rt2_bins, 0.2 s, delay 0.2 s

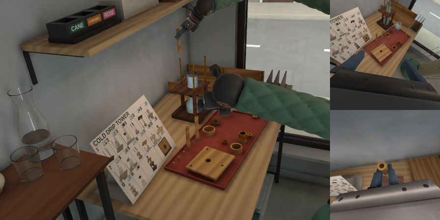R 1006 -225 453, 69 -13 -71, -18 -98 0, 16. L 760 487 431, 17 -75 -64, -97 -22 0, 110. Camera 709 1385 927, 21 -85 -49, -98 -20 -9

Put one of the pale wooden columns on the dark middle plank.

0 128 129 118 128 127 128 255 128 128 128 128 128 128 0
